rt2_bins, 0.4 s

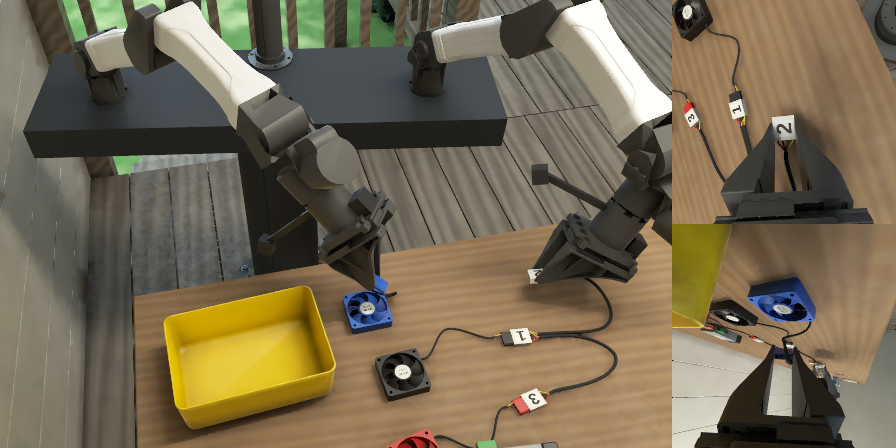R 538 152 66, 37 66 -65, -92 37 -15, 20. L 522 401 48, 21 -45 -87, -95 12 -29, 23. Camera 1116 80 808, -68 3 -74, 4 100 0

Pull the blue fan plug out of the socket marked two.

0 131 126 148 147 125 104 221 124 92 124 112 163 143 212
